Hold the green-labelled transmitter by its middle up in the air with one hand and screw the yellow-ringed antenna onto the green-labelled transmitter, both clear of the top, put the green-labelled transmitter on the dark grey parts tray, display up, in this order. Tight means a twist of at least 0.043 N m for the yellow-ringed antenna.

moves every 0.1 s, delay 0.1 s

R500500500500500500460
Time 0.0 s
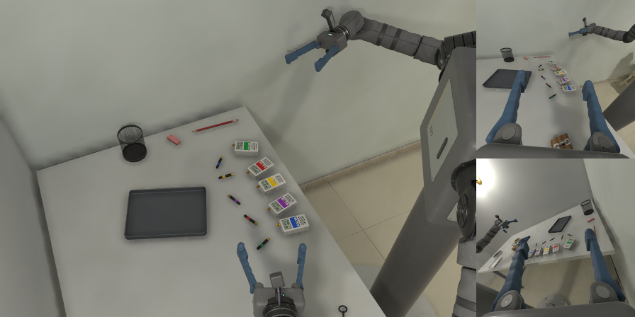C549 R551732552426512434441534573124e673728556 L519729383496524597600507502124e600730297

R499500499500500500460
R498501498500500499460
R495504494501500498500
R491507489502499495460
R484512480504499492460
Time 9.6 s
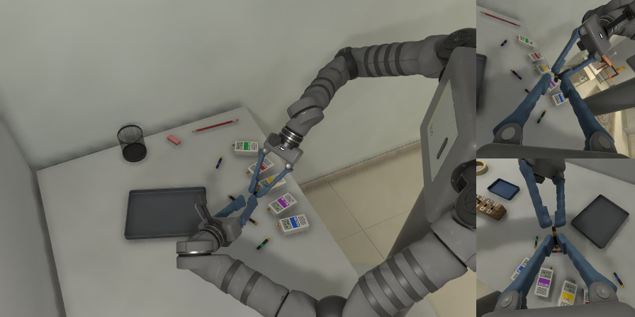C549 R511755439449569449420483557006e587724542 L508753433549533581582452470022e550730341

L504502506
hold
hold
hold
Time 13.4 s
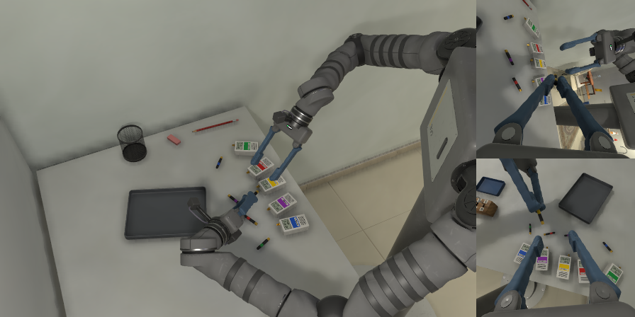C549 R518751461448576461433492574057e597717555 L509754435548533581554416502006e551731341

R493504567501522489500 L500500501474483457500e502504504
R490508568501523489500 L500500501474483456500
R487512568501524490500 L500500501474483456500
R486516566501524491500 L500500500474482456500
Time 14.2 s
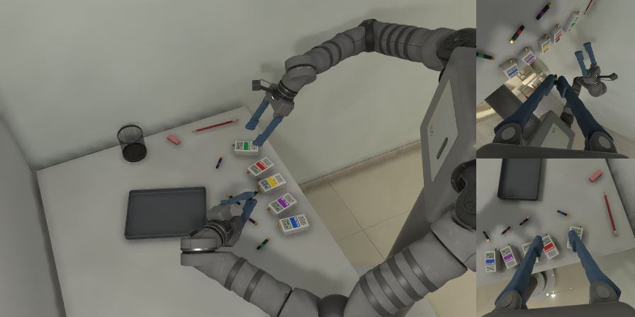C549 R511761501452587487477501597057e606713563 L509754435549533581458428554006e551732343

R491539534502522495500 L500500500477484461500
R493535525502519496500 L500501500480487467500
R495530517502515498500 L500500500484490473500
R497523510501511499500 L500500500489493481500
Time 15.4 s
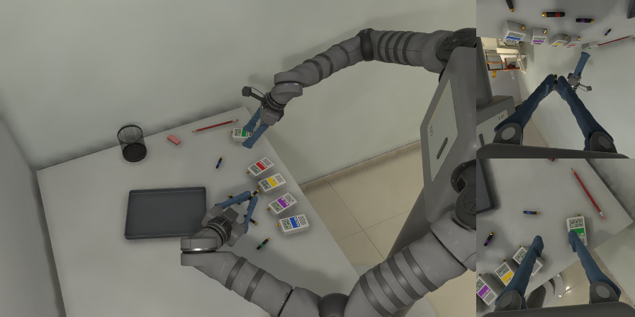C549 R508776512455589502505500600057e605718559 L509754435548533581421475557006e552734344

R500500502
R500500505
R499500513
R498500521
R496500531500501500500
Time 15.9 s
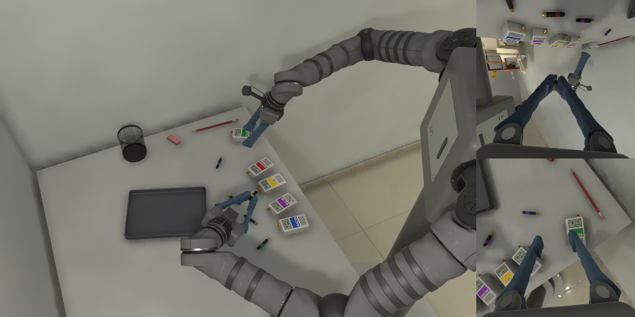C549 R508776514455589503505500600057e606718560 L509754435548533581422475557006e552734344

R495500537
R495500538
R496500535500501500500
R497500525
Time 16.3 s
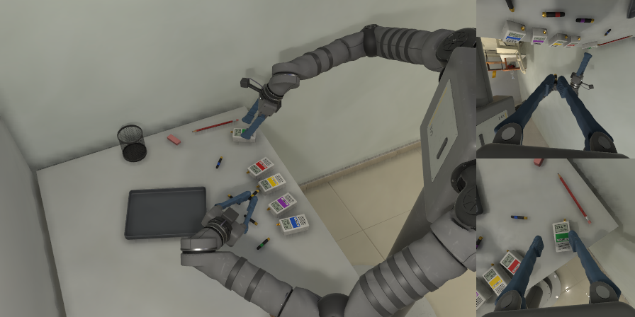C549 R506776525456590503506500600057e609716563 L509754435548533581421475557006e552734344

R498499516
R499499509
R500500504
hold
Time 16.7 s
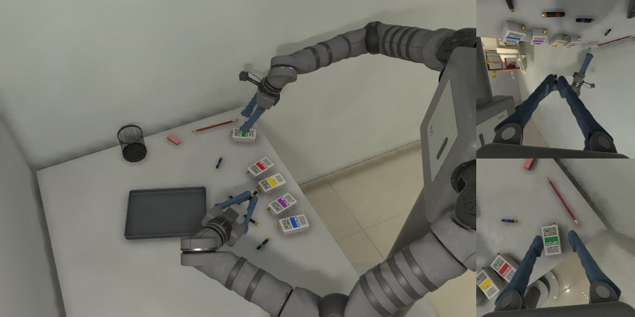C549 R506776530456590503507500600057e610715564 L509754435548533581422475557006e552734344

hold
hold
L500500500498499497500
R499501498500501500500 L500500500496498493500
R499502496 L500500500491494484500
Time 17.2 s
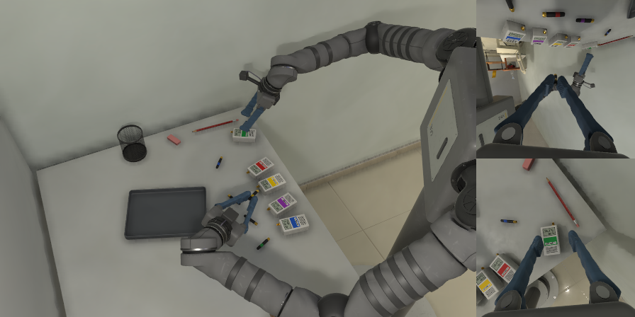C549 R506776530455589503507500600057e610715564 L509754435549533581421477557006e552734344

R499504493 L500500500485490475500
R499507492 L500500500478485464500
R499510491500501501500 L500500500473482455500e503505504
R498513492 L500500500470480449500
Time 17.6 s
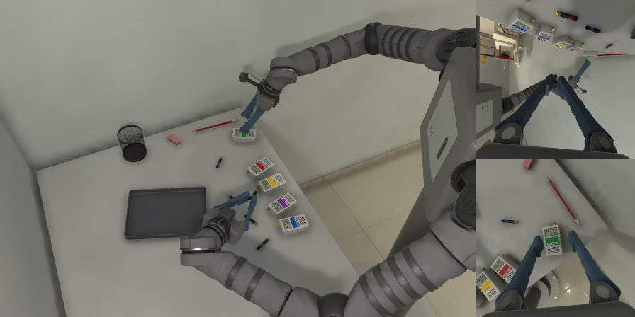C549 R506778528456590503508500600057e609716563 L509754435549533581413510548006e552734344

R499516494 L501500500469479447500
R499518496 L501500500469478446500
R500520498 L500500500469479447500
R499518500 L500500500471481451500
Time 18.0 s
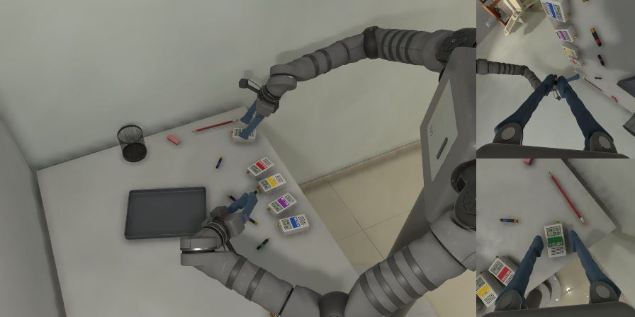C549 R505783526455589504508500600057e609719561 L509754435548533581428568515006e553736346

R500517500 L500500500475483458500
R500512500 L500500500482488469500e502504505
R500508500 L500500500488492480500
R500504500 L500500501494496489500
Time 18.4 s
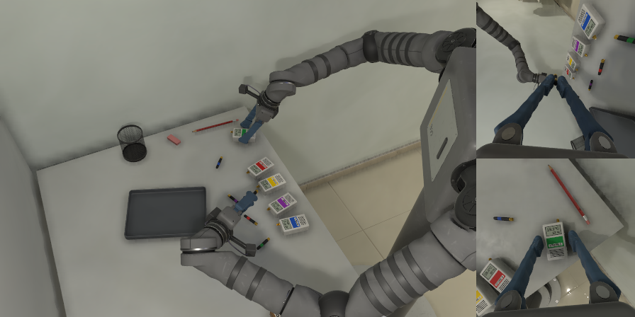C549 R505788526455589504508500600057e609721560 L509754435549532581464592485006e553737347

L500500500
hold
hold
hold
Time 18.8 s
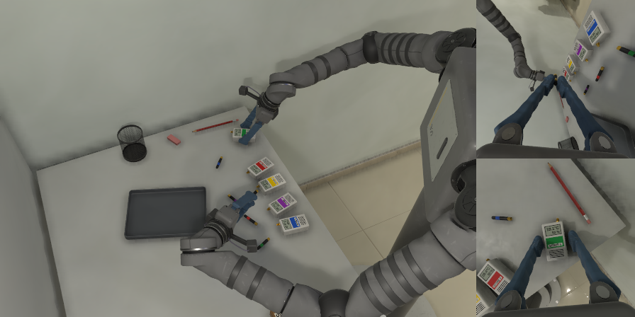C549 R505788526455589504508500600057e609721560 L509754435549532581471594480006e554737347

R500500500500500500478
hold
hold
hold
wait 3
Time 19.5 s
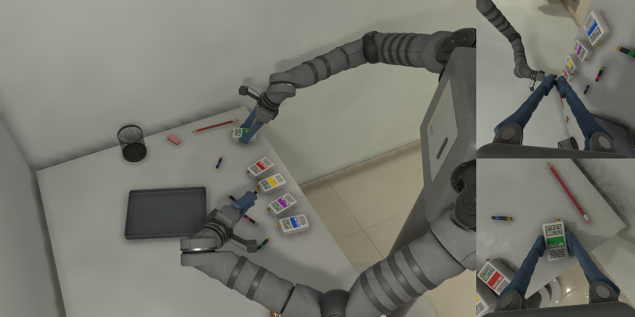C549 R505788526455589504508500600043e609721560 L509754435549532581471594480006e554737347

hold
R500499500
R500498500
R500494500
R500490500
R500484499500498500500 L499499500499500500500
R500478498500497501500 L498498500
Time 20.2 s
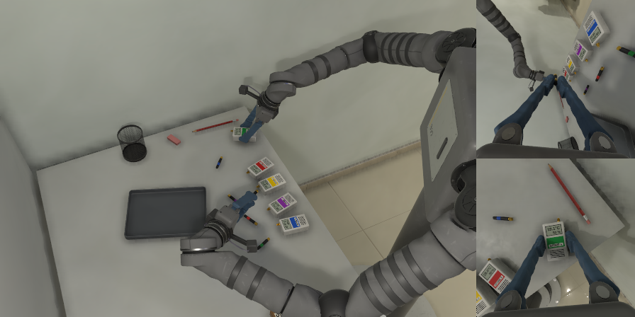C549 R505787526455589504508500600043e609720560 L509754435549532581471594480006e553737347

R500472496499493502500 L496497500498500500500
R500469493498490504500 L495496500497499500500
R500467487497486506500 L492494501496499501500
R500468480496483508500 L490491501495499501500
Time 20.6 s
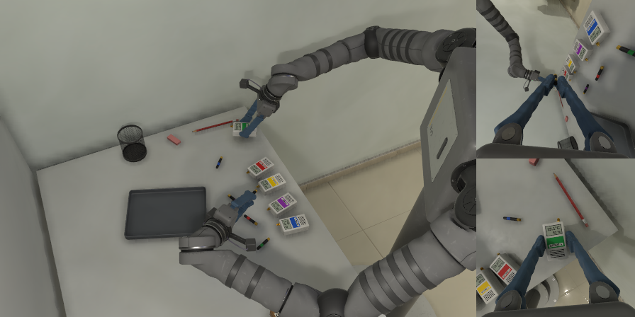C549 R505778525452588499501501600043e611716563 L508753435548534581471593478006e552735348

R501470473495480509500 L487489500494499502500
R501474466495479510500 L485488499493499501500
R502478459496478512500 L485487499493499502500
R502482451496478513500 L484486499493499502500
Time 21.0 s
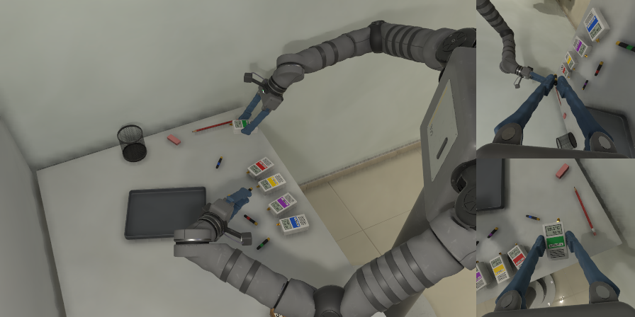C549 R505769516446583485480505598043e615715566 L504750435547540579470591472006e548731348

R502485446496479514500 L484486499493499502500
R503488442496479514500 L485487499493499501500
R503491438496480514500 L486488500493499501500
R504492436497480515500 L487489501494499501500
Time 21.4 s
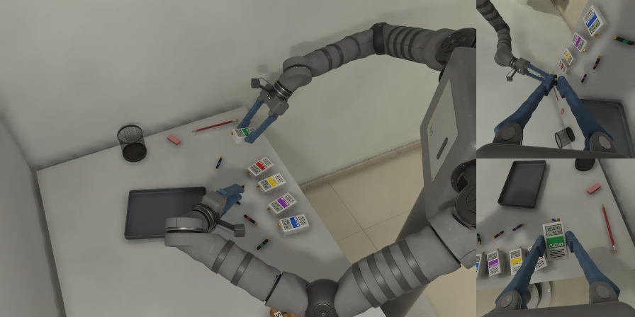C549 R506764500440573469457503590043e616718564 L499745435546547576469588465006e544725349

R504494434497481516500 L488491502494499502500
R504494433497481517500 L490493503494499502500
R504494434497482518500 L492495504493499502500
R504493436497482518500 L495498505493499502500
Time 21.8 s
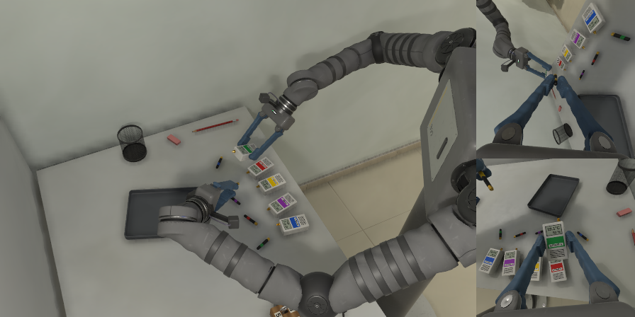C549 R507763479436562454439497579043e614725559 L496743435544552573467585459006e540721351

R504492441497484517500 L497500506494499501500
R504492448498486516500 L499502507494499501500
R503493458498489513500 L500503506495499501500
R502494468498491511500 L501503506
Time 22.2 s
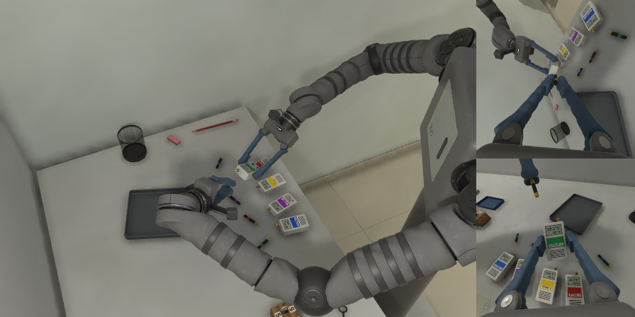C549 R508760460435549441428486568043e612731554 L495743437543558570467581452006e539719353

R501496480499494507500
R501498488499496504500 L501502503
R501499494 L500501501499500500500
hold
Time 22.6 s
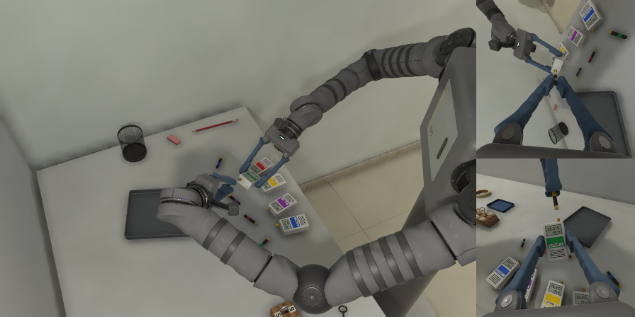C549 R508759454436543436425481563043e611733552 L495743439542560568466580451006e539719353

L500500500
hold
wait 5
L501501501
L503503502501500500500
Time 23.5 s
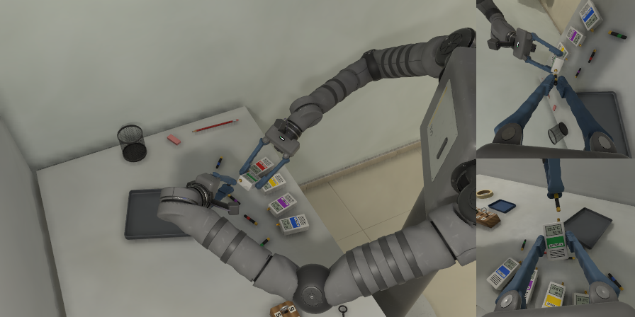C549 R508759453436542436425481563043e611733552 L495743439542560568466580450006e539719353

L504504503
L504505503
L504505503501500499500
L504504503
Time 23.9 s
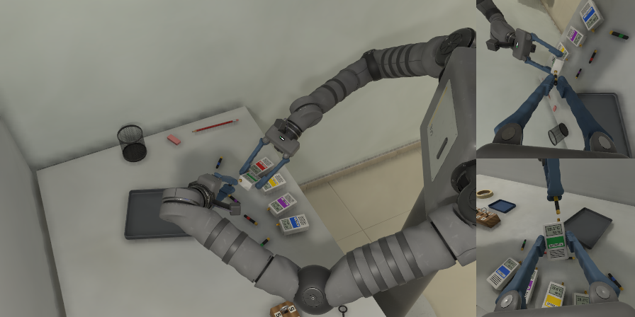C549 R508759453436542436425481563043e611733552 L496745440542560569467580451006e540721353

L504504503
L503503504
L503503504
L502503504
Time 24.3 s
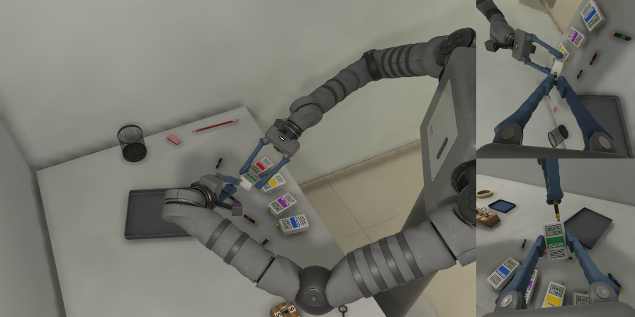C549 R508759453436542436425481563043e611733552 L497746441542559569467581451006e540722354

L502503503
hold
hold
hold
L500501501504504506500
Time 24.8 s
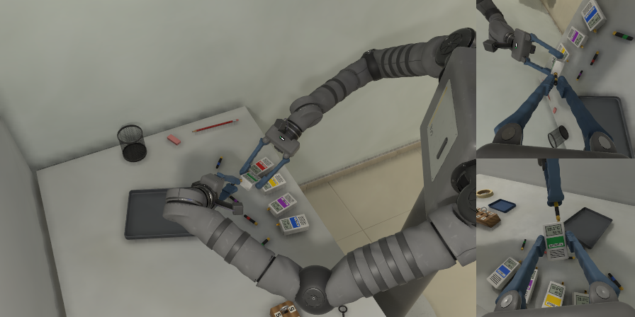C549 R508759453436543436424481563043e611733552 L498746441542559569467581451006e541722354

L500501502508511513500
L500501502516522526500
L500501502523532538500
L501501501529539547500e499497496
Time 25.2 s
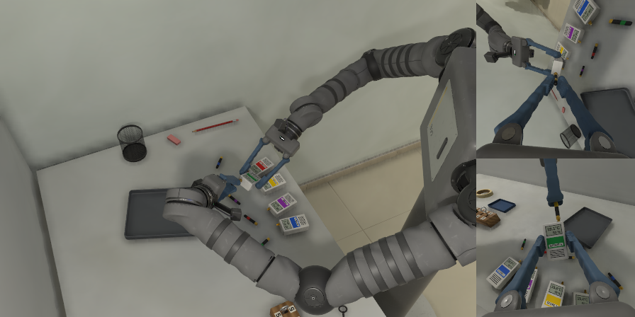C549 R508759454436543436425481563043e611733552 L498747442542559569442576471006e540721353

L501501501531543551500e499497495
L501501501532544553500e499496495
L501500501532545553500e498494495
L501501501532545554500
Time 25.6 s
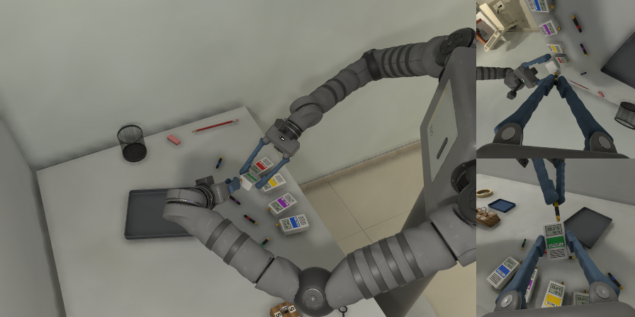C549 R508759454436543436425481563043e611733552 L498747442542558569410533528006e540720352

L501501501532545554500
L501501501532545554500
L501500501532545554500
L501500501532545553500
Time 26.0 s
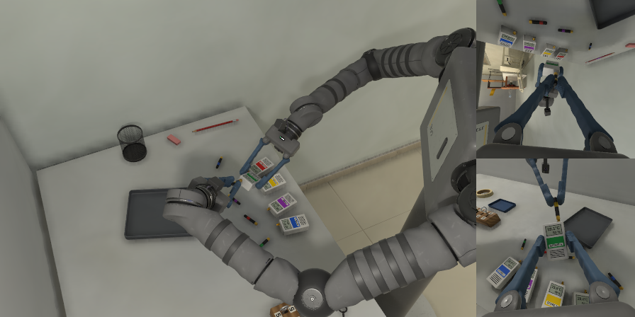C549 R508759454436543436424481563043e611733552 L498747442542559569435467568006e539717350

L501501501532545553500
L500501501532545553500
L500501501533545553500e499498498
L501501501533545554500e500499498
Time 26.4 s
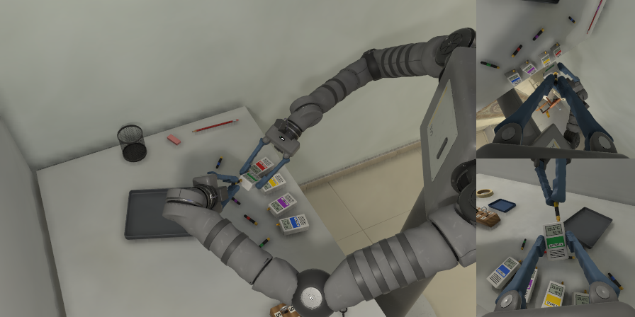C549 R508759454436543436424481563043e611733552 L498747442542559569502423564006e538715349

L501501501533545554500e500499498
L501501501532545554500e499498498
L501501501532545553500
L501501501532545553500
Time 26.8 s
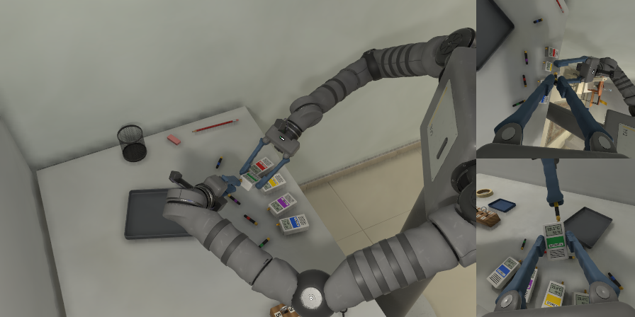C549 R508759454436543436424481563043e611733552 L498747442542559569569430518006e538715348

L501501501532545553500
L501500501532545553500
R499498499 L501500501532545553500
L501501501532545553500
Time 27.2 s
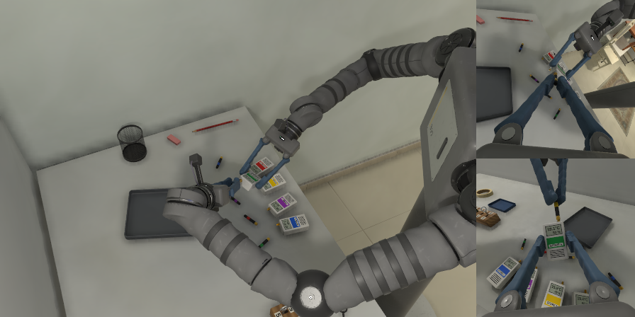C549 R508759454436543436424481563043e611733552 L498747442542559569590482460006e537713347

L501501501532545553500
L500501501532545553500
L500501501531543551500
L500501501523532537500
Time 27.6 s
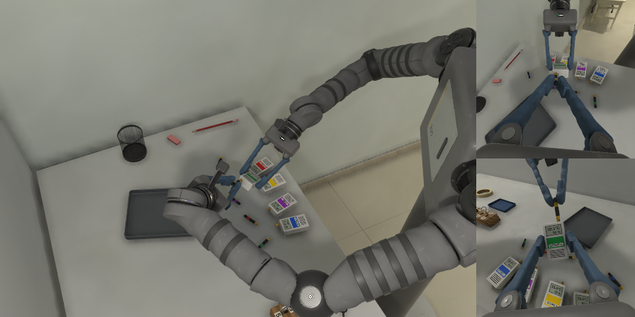C549 R508759454436543436424481563043e611733552 L498747442542559569553546429006e537711346

L501501501513519522500
hold
hold
hold
